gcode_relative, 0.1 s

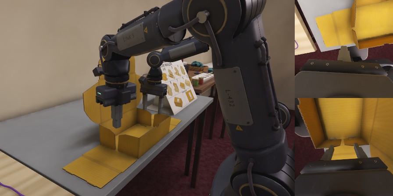R 508 -128 93, 1 0 -100, 100 2 1, 66. L 455 187 147, 3 -5 -100, -26 -96 4, 0. Base. Camera 93 635 396, 48 -83 -28, -86 -51 5

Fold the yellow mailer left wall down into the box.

T1 G91 G1 X0.0 Y0.0 Z0.0 A0.0 B0.0 C0.0 S67.3
T2 G91 G1 X6.4 Y24.2 Z-5.6 A0.2 B0.6 C4.7 S0.0
